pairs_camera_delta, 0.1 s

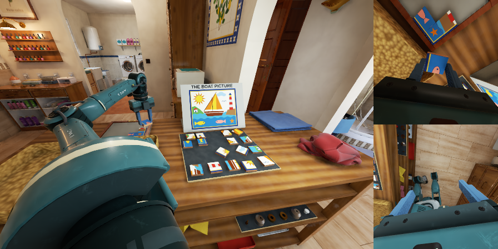R 392 83 -58, 0 87 50, 55 42 -73, 110. L -220 -20 661, 0 87 50, 71 -36 61, 49. Base. Head 57 30. Camera 441, 0 -87 -50

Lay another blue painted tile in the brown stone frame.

R: position x=+0 y=+0 z=+0 | L: position x=-54 y=+2 z=+9 rotation rx=+0.0 ry=-15.1 rz=-8.7 grip=-6 | base forward=+0 left=+0 turn_left=+0.0
